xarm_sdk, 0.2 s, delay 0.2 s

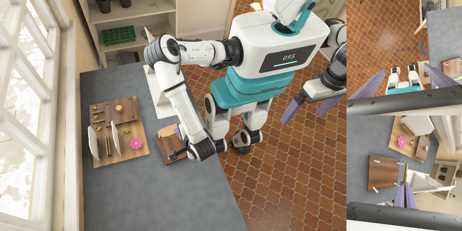R 218 -447 993, -70 -10 -71, -70 -10 70, 3. L 369 -56 1165, 0 0 -100, 0 -100 0, 128. Base. Camera 650 -576 1769, -55 14 -83, 26 97 -1
right.set_servo_cartesian([217.8, -447.0, 993.1, 135.2, 0.1, -81.7])
right.set_gripper_position(19)
left.set_servo_cartesian([368.7, -56.1, 1165.0, 180.0, 0.0, 0.0])
left.set_gripper_position(850)
base.move(0.0, 0.0, 0.0)

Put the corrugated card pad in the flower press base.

right.set_servo_cartesian([225.6, -447.6, 955.8, 135.2, -0.4, -81.7])
right.set_gripper_position(1)
base.move(0.0, -0.1, 0.0)
